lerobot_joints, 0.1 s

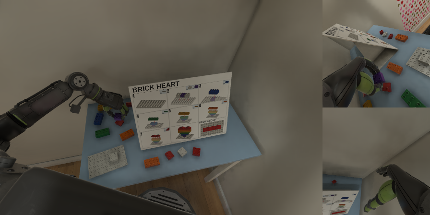R joints 109 17 -59 65 -117 104 -141, 585 -109 550, -1 0 -100, 100 0 -1, 96, tips 15 -12 123, 21 106 124, 4 106 125, -13 107 122, -28 104 102. L joints 18 62 -26 100 94 -69 -62, 399 306 94, 1 0 -100, -24 97 0, 27, tips 15 -25 124, 24 -67 125, 6 -67 125, -10 -40 59, -21 -40 53. Torso joints 472. Base. Camera 95 21 652, 58 15 -80, 25 -97 0
{"right_j1.pos": 108.6, "right_j2.pos": 16.8, "right_j3.pos": -59.1, "right_j4.pos": 64.6, "right_j5.pos": -117.5, "right_j6.pos": 104.1, "right_j7.pos": -140.5, "right_grip.pos": 100, "right_thumb_x.pos": 14.9, "right_thumb_y.pos": -12.0, "right_thumb_z.pos": 123.1, "right_index_x.pos": 21.1, "right_index_y.pos": 105.6, "right_index_z.pos": 124.2, "right_middle_x.pos": 3.9, "right_middle_y.pos": 106.2, "right_middle_z.pos": 125.3, "right_ring_x.pos": -12.5, "right_ring_y.pos": 106.7, "right_ring_z.pos": 121.6, "right_little_x.pos": -28.1, "right_little_y.pos": 104.4, "right_little_z.pos": 102.2, "left_j1.pos": 17.6, "left_j2.pos": 61.5, "left_j3.pos": -25.5, "left_j4.pos": 99.6, "left_j5.pos": 94.1, "left_j6.pos": -69.4, "left_j7.pos": -62.1, "left_grip.pos": 28, "left_thumb_x.pos": 14.9, "left_thumb_y.pos": -25.0, "left_thumb_z.pos": 124.3, "left_index_x.pos": 23.8, "left_index_y.pos": -66.6, "left_index_z.pos": 125.5, "left_middle_x.pos": 6.3, "left_middle_y.pos": -67.4, "left_middle_z.pos": 124.8, "left_ring_x.pos": -9.5, "left_ring_y.pos": -40.4, "left_ring_z.pos": 58.9, "left_little_x.pos": -21.2, "left_little_y.pos": -39.6, "left_little_z.pos": 53.4, "t1.pos": 471.7, "forward.pos": 0.0, "left.pos": 0.0, "turn_left.pos": 0.0}

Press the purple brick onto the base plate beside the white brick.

{"right_j1.pos": 108.6, "right_j2.pos": 16.8, "right_j3.pos": -59.1, "right_j4.pos": 64.5, "right_j5.pos": -117.5, "right_j6.pos": 104.0, "right_j7.pos": -140.5, "right_grip.pos": 100, "right_thumb_x.pos": 14.9, "right_thumb_y.pos": -11.9, "right_thumb_z.pos": 123.1, "right_index_x.pos": 21.1, "right_index_y.pos": 105.6, "right_index_z.pos": 124.2, "right_middle_x.pos": 3.9, "right_middle_y.pos": 106.2, "right_middle_z.pos": 125.3, "right_ring_x.pos": -12.6, "right_ring_y.pos": 106.7, "right_ring_z.pos": 121.6, "right_little_x.pos": -28.1, "right_little_y.pos": 104.3, "right_little_z.pos": 102.2, "left_j1.pos": 16.5, "left_j2.pos": 63.3, "left_j3.pos": -26.4, "left_j4.pos": 101.7, "left_j5.pos": 99.2, "left_j6.pos": -77.4, "left_j7.pos": -76.5, "left_grip.pos": 13, "left_thumb_x.pos": 16.1, "left_thumb_y.pos": -38.4, "left_thumb_z.pos": 121.4, "left_index_x.pos": 23.0, "left_index_y.pos": -59.7, "left_index_z.pos": 123.6, "left_middle_x.pos": 6.0, "left_middle_y.pos": -61.7, "left_middle_z.pos": 123.0, "left_ring_x.pos": -9.6, "left_ring_y.pos": -41.2, "left_ring_z.pos": 57.3, "left_little_x.pos": -21.1, "left_little_y.pos": -40.3, "left_little_z.pos": 52.5, "t1.pos": 471.7, "forward.pos": 0.0, "left.pos": -0.1, "turn_left.pos": 0.0}
